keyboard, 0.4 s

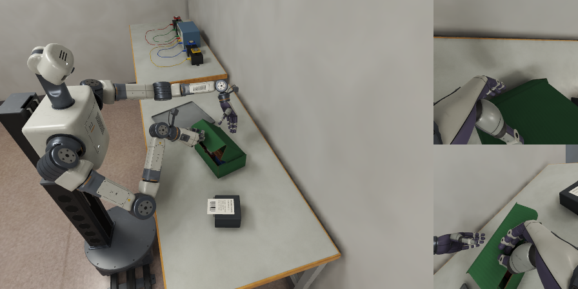R -84 794 926, 35 46 82, 83 25 -50, 6, tips 15 37 124, 24 57 125, 6 58 126, -10 40 66, -22 39 60. L 58 858 1043, -27 54 -79, -71 -67 -21, 96, tips 15 10 124, 21 -104 125, 4 -104 126, -13 -104 122, -27 -101 104. Base. Camera 1807, 0 69 73, 100 0 0

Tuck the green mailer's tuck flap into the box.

R> middle -1 -1 -1 L> f1 s3 j2
